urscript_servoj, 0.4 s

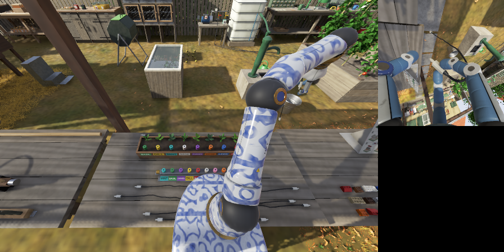R joints 6 43 -69 60 52 68 -43, 574 -411 473, 42 -35 -84, 83 -22 51, 35, tips 0 -52 146, 13 -1 144, -11 -1 143. Torso joints 587. Base. Head 0 51. Camera 16 151 826, 63 0 -78, 0 -100 0
servoj([0.1067, 0.7480, -1.1981, 1.0435, 0.9046, 1.1833, -0.7569])
rq_move(193)
set_thumb([0.000, -0.052, 0.146])
set_index([0.013, -0.001, 0.144])
set_middle([-0.011, -0.001, 0.143])
set_torso([0.587])
set_base([0.000, 0.000, 0.0000])
set_head([-0.0048, 0.8927])

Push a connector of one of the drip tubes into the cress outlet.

servoj([0.1627, 0.7273, -1.1978, 0.9194, 0.8872, 1.2824, -0.7063])
rq_move(220)
set_thumb([0.000, -0.053, 0.146])
set_index([-0.007, -0.001, 0.134])
set_middle([0.008, -0.002, 0.133])
set_head([-0.0037, 0.8926])
